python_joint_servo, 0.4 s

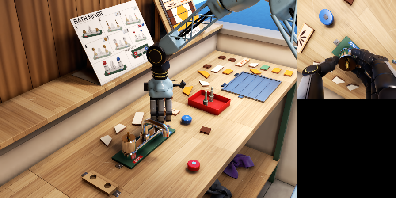R joints 33 46 29 94 -28 47 -121, 757 -164 91, 0 0 -100, -62 78 0, 47, tips 0 -33 175, 30 21 175, 0 37 178, -30 23 176. Torso joints 575. Camera 110 794 820, 52 -70 -49, -81 -59 -2
arm.servo_j([0.576, 0.802, 0.498, 1.645, -0.487, 0.821, -2.107])
arm.gripper.move(0.047)
arm.move_thumb(0.000, -0.033, 0.175)
arm.move_index(0.030, 0.021, 0.175)
arm.move_middle(0.000, 0.037, 0.178)
arm.move_ring(-0.030, 0.023, 0.176)
torso.move(0.575)

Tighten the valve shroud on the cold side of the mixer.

arm.servo_j([0.437, 0.760, 0.297, 1.651, -0.293, 0.772, -1.414])
arm.gripper.move(0.032)
arm.move_thumb(0.000, -0.016, 0.170)
arm.move_index(0.030, 0.022, 0.175)
arm.move_middle(0.000, 0.019, 0.175)
arm.move_ring(-0.030, 0.022, 0.176)
